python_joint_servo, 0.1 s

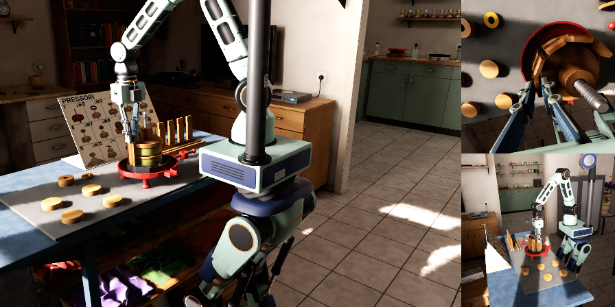R joints -33 20 -12 115 6 46 18, 421 163 981, -1 -1 -100, 0 -100 1, 15. Torso joints 382. Base. Camera -650 911 1363, 61 -72 -33, -76 -65 1
arm.servo_j([-0.583, 0.351, -0.216, 2.011, 0.100, 0.797, 0.313])
arm.gripper.move(0.015)
torso.move(0.382)
base.move(0.000, 0.000, 0.000)

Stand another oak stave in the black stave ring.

arm.servo_j([-0.585, 0.351, -0.217, 2.011, 0.097, 0.796, 0.317])
arm.gripper.move(0.022)
